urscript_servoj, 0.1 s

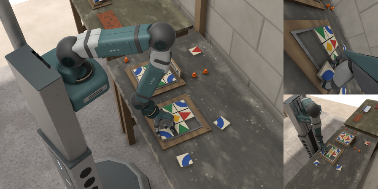R joints 48 71 132 -58 -37, 279 -255 31, -22 -29 -93, 94 -32 -12, 34, tips 15 14 124, 15 80 125, 6 45 64. Torso joints 846. Base. Camera -341 -928 1340, 40 53 -75, 74 -67 -7
servoj([0.8360, 1.2386, 2.3001, -1.0147, -0.6433])
rq_move(166)
set_thumb([0.015, 0.014, 0.124])
set_index([0.015, 0.080, 0.125])
set_middle([0.006, 0.045, 0.064])
set_torso([0.846])
set_base([0.000, 0.000, 0.0000])

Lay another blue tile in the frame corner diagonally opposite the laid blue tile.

servoj([0.8347, 1.2432, 2.2985, -1.0178, -0.6424])
rq_move(206)
set_thumb([0.015, 0.019, 0.124])
set_index([0.015, 0.074, 0.125])
set_middle([0.006, 0.045, 0.063])
set_base([0.000, 0.000, 0.0001])
